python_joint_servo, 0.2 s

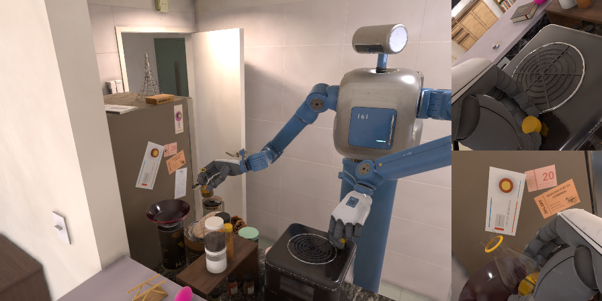R joints -20 37 11 129 -28 -92 134, 528 -666 1327, 72 -42 -55, -42 -90 14, 55, tips 21 27 176, 30 102 178, 6 106 178, -17 105 173, -40 102 155. L joints 98 20 -128 125 32 -63 109, 560 -29 1238, 0 0 -100, -94 34 0, 18, tips 21 -46 176, 34 -86 178, 9 -85 178, -14 -61 79, -31 -60 72. Torso joints 788. Camera 1602 93 1957, -81 -48 -34, -50 87 -3
right.servo_j([-0.344, 0.647, 0.188, 2.253, -0.493, -1.613, 2.343])
right.gripper.move(0.055)
right.move_thumb(0.021, 0.027, 0.176)
right.move_index(0.030, 0.102, 0.178)
right.move_middle(0.006, 0.106, 0.178)
right.move_ring(-0.017, 0.105, 0.173)
right.move_little(-0.040, 0.102, 0.155)
left.servo_j([1.709, 0.349, -2.233, 2.182, 0.553, -1.095, 1.909])
left.gripper.move(0.018)
left.move_thumb(0.021, -0.046, 0.176)
left.move_index(0.034, -0.086, 0.178)
left.move_middle(0.009, -0.085, 0.178)
left.move_ring(-0.014, -0.061, 0.079)
left.move_little(-0.031, -0.060, 0.072)
torso.move(0.788)

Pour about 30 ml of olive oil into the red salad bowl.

right.servo_j([-0.348, 0.688, 0.282, 2.167, -0.427, -1.597, 2.316])
right.gripper.move(0.040)
right.move_thumb(0.022, 0.056, 0.170)
right.move_index(0.030, 0.089, 0.176)
right.move_middle(0.006, 0.095, 0.175)
right.move_ring(-0.017, 0.102, 0.172)
right.move_little(-0.040, 0.101, 0.155)
left.servo_j([1.699, 0.348, -2.238, 2.176, 0.544, -1.095, 1.913])
left.gripper.move(0.003)
left.move_thumb(0.026, -0.075, 0.166)
left.move_index(0.031, -0.068, 0.171)
left.move_middle(0.009, -0.076, 0.174)
left.move_ring(-0.015, -0.060, 0.079)
left.move_little(-0.031, -0.059, 0.073)
